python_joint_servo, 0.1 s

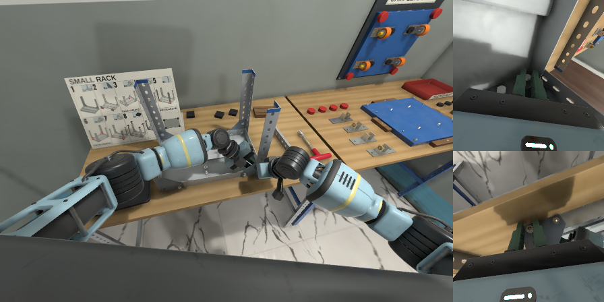R joints 60 31 -62 101 42 -71 44, 512 -96 21, 36 28 -89, -28 94 18, 18. L joints 78 9 -80 57 106 -49 -142, 545 -78 25, -3 -73 -68, 20 -67 72, 12. Torso joints 477. Base. Head 5 49. Camera 142 6 575, 66 5 -75, 8 -100 0
right.servo_j([1.048, 0.539, -1.076, 1.759, 0.736, -1.241, 0.774])
right.gripper.move(0.018)
left.servo_j([1.362, 0.163, -1.405, 0.990, 1.854, -0.859, -2.472])
left.gripper.move(0.012)
torso.move(0.477)
base.move(0.000, 0.000, 0.000)
head.move(0.081, 0.850)

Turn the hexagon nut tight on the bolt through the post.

right.servo_j([1.173, 0.388, -1.301, 1.732, 0.423, -1.582, 0.859])
right.gripper.move(0.027)
left.servo_j([1.363, 0.167, -1.403, 0.997, 1.855, -0.861, -2.470])
left.gripper.move(0.000)
head.move(0.082, 0.850)
